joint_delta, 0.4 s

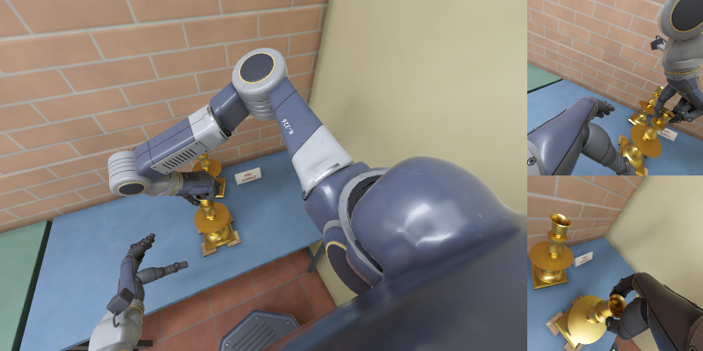R joints 7 99 -115 81 90 -102 160, 467 -115 252, 0 0 -100, 2 -100 0, 31, tips 12 25 124, 24 71 125, 6 70 125, -10 43 56, -22 42 51. L joints -20 -27 1 126 13 -34 51, 387 34 241, 31 -78 -55, -94 -33 -6, 96, tips 15 12 123, 21 -106 124, 4 -106 125, -13 -107 122, -28 -104 102. Torso joints 705. Base. Camera 93 -47 762, 50 -39 -77, -61 -79 0

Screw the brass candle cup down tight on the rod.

R579559471703312667260508t502495500i500502500m500504500r500498505l501498505 L500499499500499501500500 B500500500
